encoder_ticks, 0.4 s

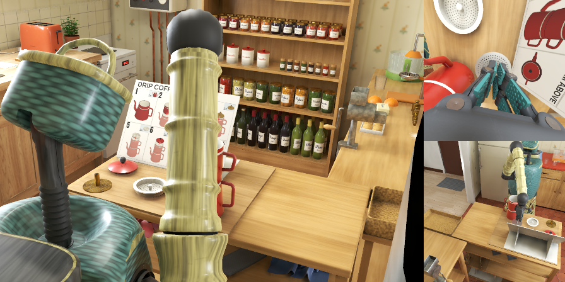R joints 150 -8 12 90 1 -59 -56, 777 -39 121, 0 0 -100, 94 -35 0, 5. Torso joints 448. Base. Camera -508 -386 731, 90 21 -39, 24 -97 4
3751,1955,2181,3072,2063,1379,1408,5,448,0,0,2048

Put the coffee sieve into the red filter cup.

3802,1959,2184,3006,2069,1260,1408,0,448,0,0,2048
